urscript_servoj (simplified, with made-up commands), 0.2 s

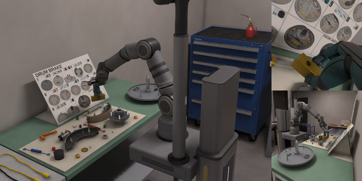R joints 9 24 8 101 -43 30 63, 565 -60 959, -1 1 -100, 85 -53 -1, 14, tips 13 25 104, 20 51 106, 6 51 105. Torso joints 547. Base. Camera -600 1172 1689, 55 -74 -38, -81 -58 -3
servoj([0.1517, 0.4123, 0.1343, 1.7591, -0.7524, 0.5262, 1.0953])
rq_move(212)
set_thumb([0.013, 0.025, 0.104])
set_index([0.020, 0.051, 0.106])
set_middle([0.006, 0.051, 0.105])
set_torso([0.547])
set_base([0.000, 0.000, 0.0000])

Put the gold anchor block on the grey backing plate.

servoj([0.4657, 0.4079, 0.2528, 1.7601, -0.5624, 0.4030, 0.6501])
rq_move(254)
set_thumb([0.014, 0.037, 0.101])
set_index([0.019, 0.044, 0.104])
set_middle([0.005, 0.047, 0.103])
set_base([0.000, 0.000, -0.0002])
